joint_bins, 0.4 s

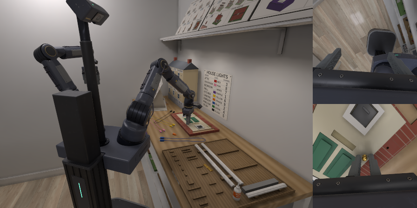R joints -10 52 -53 88 29 47 55, 488 -396 917, 0 0 -100, -99 17 0, 18. L joints -6 -9 -4 99 -21 91 2, 322 311 1230, 0 0 -100, 0 -100 0, 110. Torso joints 588. Base. Camera -693 -589 1471, 89 34 -32, 34 -94 -3

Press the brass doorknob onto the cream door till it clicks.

126 126 126 128 126 131 129 42 128 128 128 128 128 128 128 255 128 128 128 128
